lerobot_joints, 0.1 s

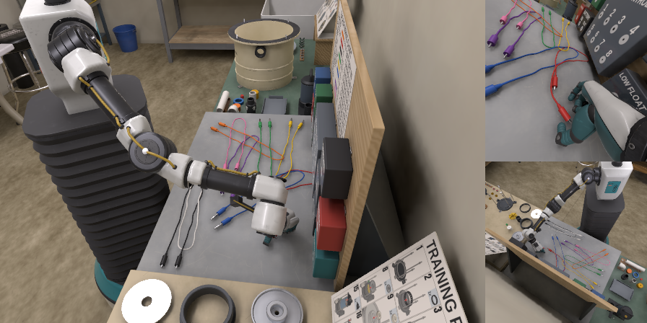R joints 25 50 44 83 -78 -75, 394 -561 792, -8 11 -99, 81 59 0, 33, tips 15 15 112, 15 82 113, 6 43 73, -10 40 64, -21 39 57. Torso joints 379. Base. Camera 123 -1119 1583, 25 73 -64, 93 -36 -5
{"j1.pos": 25.3, "j2.pos": 49.6, "j3.pos": 43.8, "j4.pos": 82.7, "j5.pos": -77.6, "j6.pos": -74.5, "grip.pos": 34, "thumb_x.pos": 15.3, "thumb_y.pos": 14.7, "thumb_z.pos": 111.7, "index_x.pos": 14.7, "index_y.pos": 82.1, "index_z.pos": 113.1, "middle_x.pos": 6.3, "middle_y.pos": 43.4, "middle_z.pos": 72.8, "ring_x.pos": -9.8, "ring_y.pos": 40.4, "ring_z.pos": 64.4, "little_x.pos": -21.5, "little_y.pos": 38.9, "little_z.pos": 57.4, "t1.pos": 379.5, "forward.pos": 0.0, "left.pos": 0.0, "turn_left.pos": 0.0}

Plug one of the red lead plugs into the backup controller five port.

{"j1.pos": 25.4, "j2.pos": 49.5, "j3.pos": 43.2, "j4.pos": 82.7, "j5.pos": -77.6, "j6.pos": -74.9, "grip.pos": 41, "thumb_x.pos": 12.5, "thumb_y.pos": 8.8, "thumb_z.pos": 113.5, "index_x.pos": 14.9, "index_y.pos": 83.0, "index_z.pos": 113.1, "middle_x.pos": 6.3, "middle_y.pos": 43.6, "middle_z.pos": 74.0, "ring_x.pos": -9.8, "ring_y.pos": 40.2, "ring_z.pos": 65.9, "little_x.pos": -21.3, "little_y.pos": 39.0, "little_z.pos": 59.6, "t1.pos": 379.3, "forward.pos": 0.0, "left.pos": 0.0, "turn_left.pos": 0.0}
